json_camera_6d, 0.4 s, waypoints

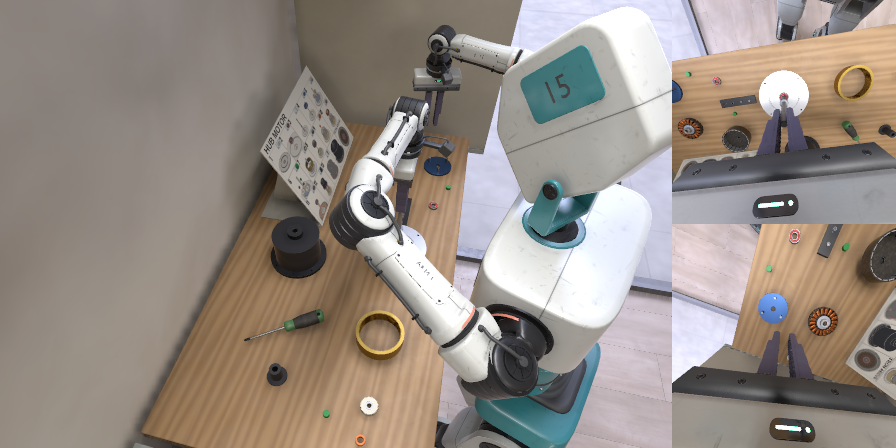R 290 -316 1445, 3 66 75, -100 0 5, 16. L 157 -48 1132, 4 66 75, -25 73 -63, 11. Base. Camera 1052, -4 -66 -75
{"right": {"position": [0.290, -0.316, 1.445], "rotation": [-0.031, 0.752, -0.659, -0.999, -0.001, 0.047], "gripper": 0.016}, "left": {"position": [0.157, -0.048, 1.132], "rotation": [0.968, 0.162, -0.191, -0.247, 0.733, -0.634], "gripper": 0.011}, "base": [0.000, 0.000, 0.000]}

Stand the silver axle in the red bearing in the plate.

{"right": {"position": [0.290, -0.316, 1.445], "rotation": [-0.031, 0.752, -0.659, -0.999, -0.001, 0.046], "gripper": 0.016}, "left": {"position": [0.158, -0.037, 1.144], "rotation": [0.968, 0.162, -0.191, -0.247, 0.735, -0.632], "gripper": 0.000}, "base": [0.000, 0.000, 0.000]}
